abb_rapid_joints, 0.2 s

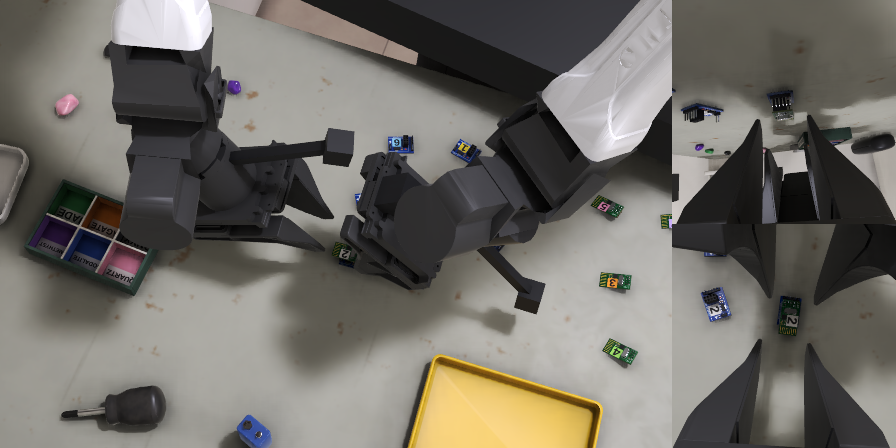R joints 22 39 104 32 61 99, 391 -34 48, -11 48 -87, 97 24 1, 31. L joints 33 29 124 -10 59 -38, 383 19 32, 16 -71 -69, 98 18 4, 33. Camera 691 126 862, -35 -17 -92, -46 89 2
T_ROB_R: MoveAbsJ [22.4,38.6,103.8,32.3,61.2,99.5], vmax, fine, tool0;
T_ROB_R: g_MoveTo 31.5;
T_ROB_L: MoveAbsJ [32.5,28.7,124.4,-9.9,59.5,-37.6], vmax, fine, tool0;
T_ROB_L: g_MoveTo 32.9;

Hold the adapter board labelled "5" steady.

T_ROB_R: MoveAbsJ [23.4,39.5,105.4,29.1,60.4,101.9], vmax, fine, tool0;
T_ROB_L: MoveAbsJ [31.7,31.6,125.3,-12.9,57.8,-36.1], vmax, fine, tool0;
